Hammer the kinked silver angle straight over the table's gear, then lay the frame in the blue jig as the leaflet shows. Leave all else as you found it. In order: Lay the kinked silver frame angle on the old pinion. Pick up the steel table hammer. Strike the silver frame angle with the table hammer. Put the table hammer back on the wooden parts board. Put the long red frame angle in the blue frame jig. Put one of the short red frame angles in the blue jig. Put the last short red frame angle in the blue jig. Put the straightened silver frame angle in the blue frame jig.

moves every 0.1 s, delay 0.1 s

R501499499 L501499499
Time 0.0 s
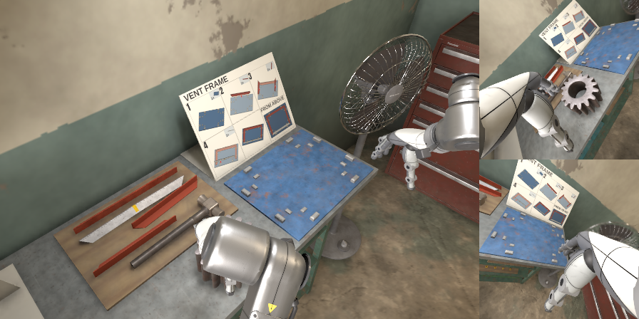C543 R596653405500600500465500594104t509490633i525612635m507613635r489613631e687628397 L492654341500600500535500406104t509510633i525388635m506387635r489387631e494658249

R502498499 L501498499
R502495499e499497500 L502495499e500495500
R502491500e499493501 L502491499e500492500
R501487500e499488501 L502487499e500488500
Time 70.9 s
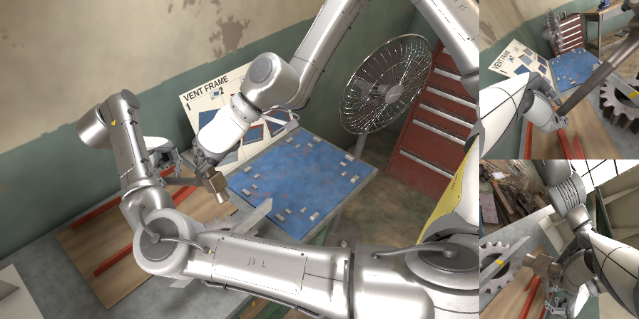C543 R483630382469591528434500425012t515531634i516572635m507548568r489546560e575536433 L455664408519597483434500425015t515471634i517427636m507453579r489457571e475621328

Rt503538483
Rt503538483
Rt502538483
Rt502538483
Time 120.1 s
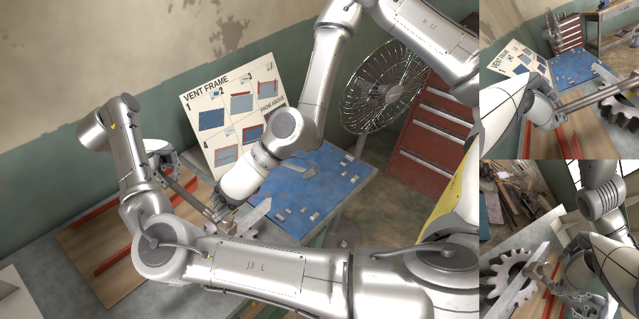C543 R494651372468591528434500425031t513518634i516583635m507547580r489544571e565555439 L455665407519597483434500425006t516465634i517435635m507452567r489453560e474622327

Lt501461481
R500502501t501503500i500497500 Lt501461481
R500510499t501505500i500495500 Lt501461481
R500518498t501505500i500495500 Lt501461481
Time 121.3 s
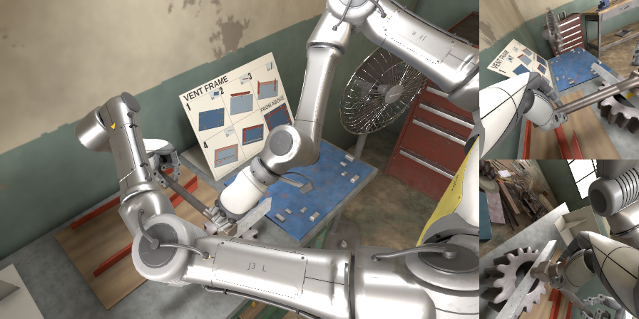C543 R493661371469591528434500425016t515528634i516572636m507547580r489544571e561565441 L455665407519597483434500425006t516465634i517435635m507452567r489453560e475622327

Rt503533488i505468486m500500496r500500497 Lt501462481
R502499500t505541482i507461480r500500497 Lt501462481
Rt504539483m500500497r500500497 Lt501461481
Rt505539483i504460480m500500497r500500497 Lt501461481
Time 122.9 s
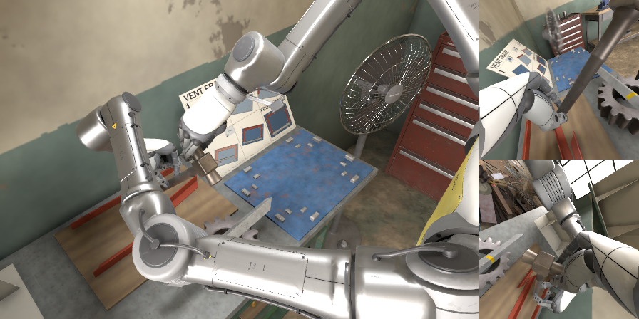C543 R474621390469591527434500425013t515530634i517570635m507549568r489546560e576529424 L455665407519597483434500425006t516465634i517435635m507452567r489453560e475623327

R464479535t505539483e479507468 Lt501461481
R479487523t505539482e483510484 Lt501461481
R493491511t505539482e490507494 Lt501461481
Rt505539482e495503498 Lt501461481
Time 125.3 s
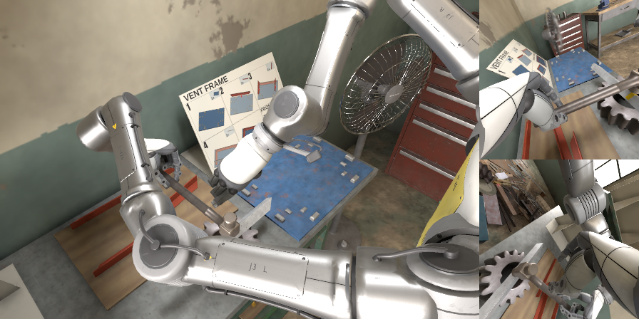C543 R494644372468590529433500425031t513518634i516583635m507547580r489543571e570545437 L455665407519597483434500425006t516465634i517435635m507452567r489453560e475623327

Re494516505 Lt502461481
Lt502461481
R503498499 Lt502461481
Lt502461481
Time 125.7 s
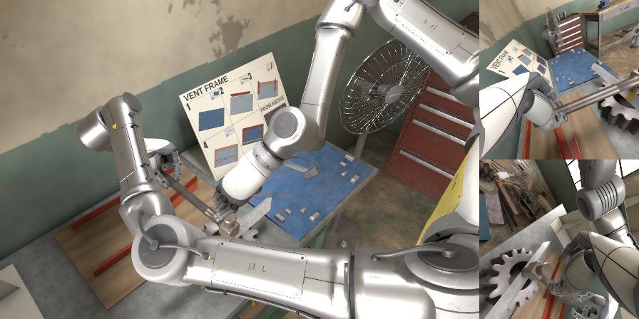C543 R494651372468591528434500425031t513518634i516583635m507547580r489543571e565556440 L456665407519597483434500425006t516465634i517435635m507452567r489453560e474623326

Ri500499500 Lt502461481
R501506500t500503500i500496500 Lt502461481
R503514498t501504500i500495500 Lt502461481
R504521497i500495500 Lt502461481
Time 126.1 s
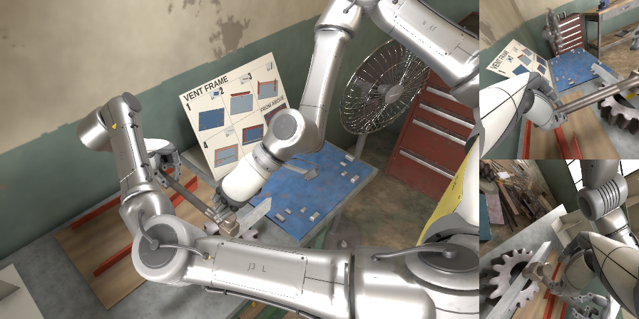C543 R494653372469591528434500425029t513519634i516581635m507547580r489543571e565557440 L455665407519597483434500425006t516465634i517435635m507452567r489453560e475623326

R503523498t501504500i500495500 Lt502461481
R502517500i500495500 Lt502461481
R501507501t501503501i500495500 Lt502461481
Rt501503501i500495500 Lt502461481
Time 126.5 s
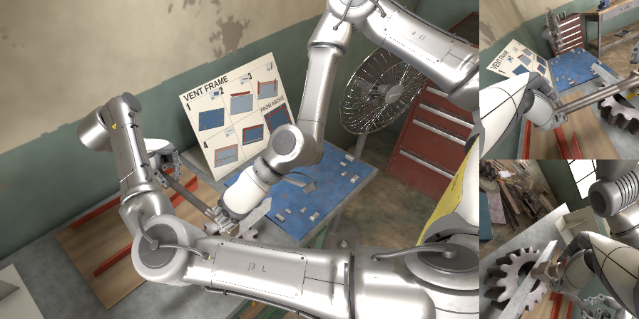C543 R495661371469591528434500425021t514524634i516575636m507547580r489543571e561566442 L455665407519597483434500425006t516465634i517435635m507452567r489453560e474623326

Rt501504500i500494500 Lt502461481
Rt501505500i500494500 Lt502461481
Rt501505500i500499500 Lt502461481
Rt501510498i502488497m500500499 Lt502461481
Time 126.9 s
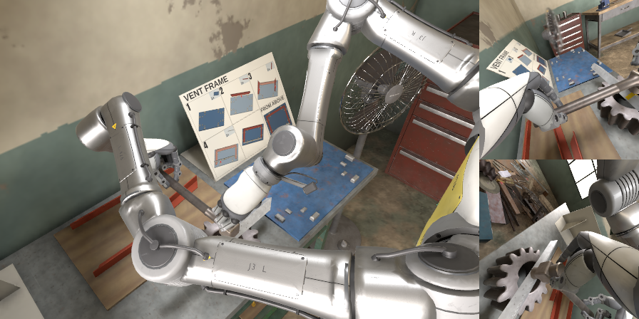C543 R495661371469591528434500425016t515527635i516572636m507547580r489543571e561566442 L455665407519597483434500425006t516465634i517435635m507452567r489453560e474623326

Rt502525492i504473490m500500497r500501497 Lt502461481
Rt504538483i507460480m500500496r500500497 Lt502461481
Rt505540482i508459479r500500497 Lt502461481
Rt505541482m500500497r500500497 Lt502461481
Rt505540482i508459479m500500497r500500497 Lt502461481
R502494500t504540482m500500497r500500497 Lt502461481
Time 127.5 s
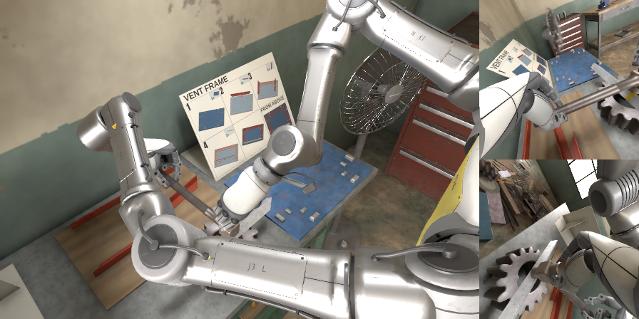C543 R495661371469591528434500425013t515530634i516570636m507547575r489544566e561566442 L455665407519597483434500425006t516465634i517435635m507452567r489453560e474623326

R501486501t504540482m500500497r500501497 Lt502461481
R497471503t504540482m500500497r500501497e510472495 L502498500t502461481
R493455507t504540482m500500497r500501497e517456491 L502497500t502461481
R485439516t504540482m500500497r500501498e524444486 L502497500t502461481
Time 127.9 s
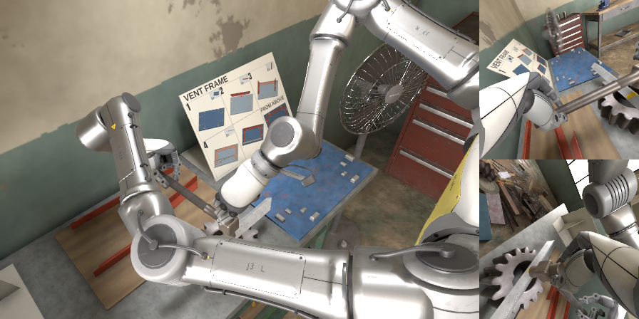C543 R493654372469591528434500425013t515530634i517570636m507548571r489545562e563561441 L455665407519597483434500425006t516465634i517435635m507452567r489453560e474623326

R474429526t504540482m500501497e530435477 L502498501t502461481
R463428536t505540482r500502499 L502499501t502461481
R454435543t505540482 L502499500t502461481
R448447548t505540482 Lt502461481
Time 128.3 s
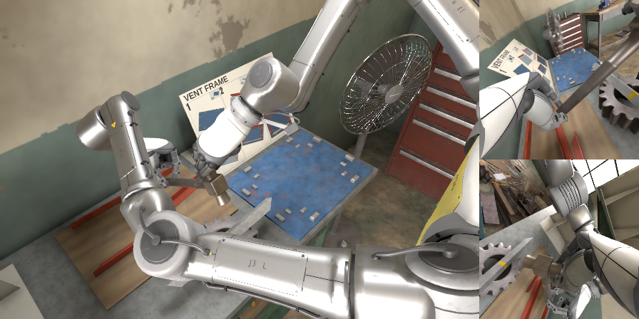C543 R481628383469591527434500425013t515530634i517570636m507548568r489547560e574537433 L455665408519597483434500425006t516465634i517435635m507452567r489453560e475622328

R446459549t505540482e485482434 Lt502461481
R456472541t504540482e478501454 Lt502461481
R470483529t504540482e480511478 Lt502461481
R486491517t504540482 L503498500t502461481
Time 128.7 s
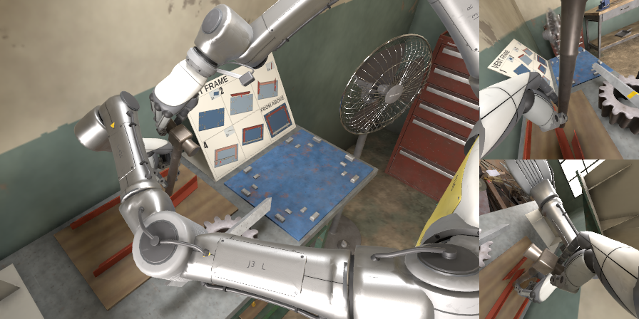C543 R461615401470591527434500425013t515530634i517570636m507548568r489547560e571527409 L454665407520597483434500425006t516465634i517435635m507452567r489453560e475622328

R498490507t504540482 Lt502461481
Rt504540482 Lt502461481
Rt504540482 Lt502461481
R502497499t503536486i507462482 Lt502461481
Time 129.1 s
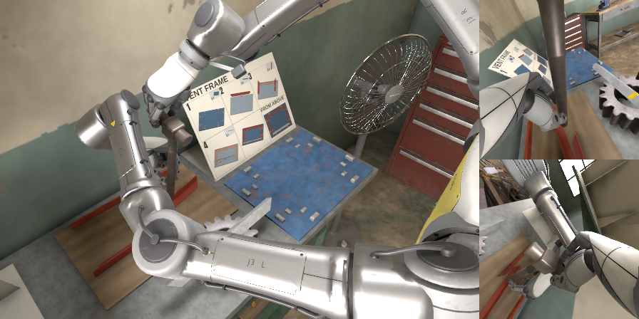C543 R459614404469591527434500425013t515530634i517570636m507548568r489547560e569529408 L455664408519597483434500425006t516465634i517435635m507452567r489453560e475622328

Rt501517495i502482494 Lt502461481
R501497501t500500499i500501500 Lt502461481
Rt500500499 Lt502461481
Re497504503 Lt502461481
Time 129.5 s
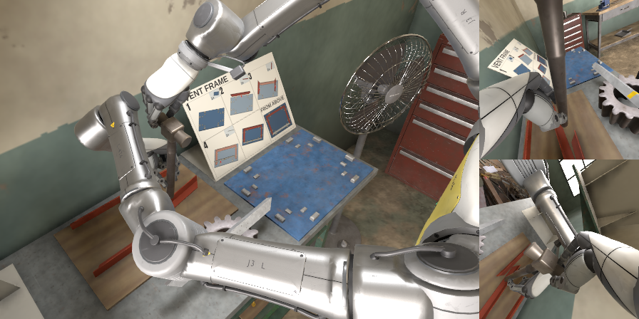C543 R458613404468591528434500425016t515528634i516572636m507548568r489547560e569529408 L454666408520596482434500425006t516465634i517435635m507452567r489453560e475622328

Rt500500501i500500499 Lt502461481
Rt500498501i500503500m500499504r500498503 Lt502461481
Rt499495500i500506500m500499506r500497507e495506505 Lt502461481
R503501499t499493500i500508500m500500506r500497507 Lt502461481
